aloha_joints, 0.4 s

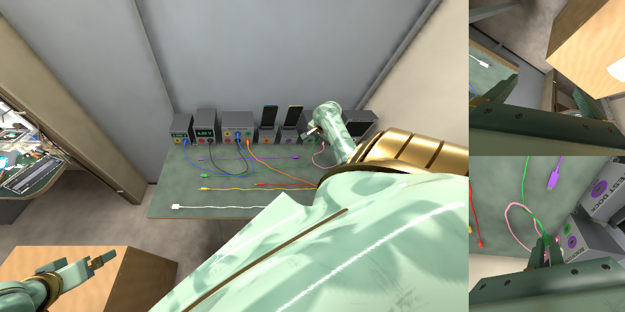R joints -9 37 40 91 52 -111 96, 243 -692 127, -2 -41 -91, 100 -6 1, 12. L joints -1 24 -11 131 59 -116 53, 373 239 144, 40 -9 -91, 19 98 -1, 110. Torso joints 430. Base. Head -40 51. Camera 96 -49 661, 48 -40 -78, -64 -77 0
[-0.026, 0.423, -0.187, 2.278, 1.023, -2.024, 0.920, 1.00, -0.159, 0.642, 0.702, 1.595, 0.905, -1.937, 1.673, 0.11, 0.430, 0.000, 0.000, 0.000, -0.691, 0.894]

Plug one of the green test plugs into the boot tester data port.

[-0.025, 0.423, -0.185, 2.281, 1.028, -2.028, 0.922, 1.00, -0.086, 0.610, 0.491, 1.740, 0.927, -1.985, 1.657, 0.00, 0.429, 0.000, 0.000, 0.000, -0.690, 0.894]
